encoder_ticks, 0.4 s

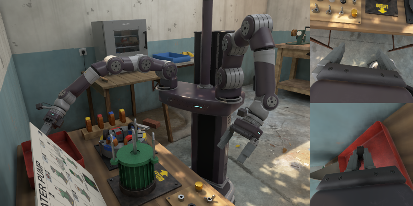R joints 22 69 4 51 -105 -27 -43, 751 -360 79, 78 16 -60, -34 -70 -63, 18. L joints 49 9 43 112 86 40 23, 379 332 77, 59 -29 -75, -46 -89 -2, 94. Torso joints 625. Base. Camera 1074 573 532, -72 -61 -35, -63 77 -5
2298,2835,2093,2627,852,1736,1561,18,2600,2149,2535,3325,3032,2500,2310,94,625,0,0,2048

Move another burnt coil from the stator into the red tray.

2298,2838,2092,2625,851,1736,1561,49,2600,2150,2535,3325,3032,2500,2310,94,625,0,0,2048
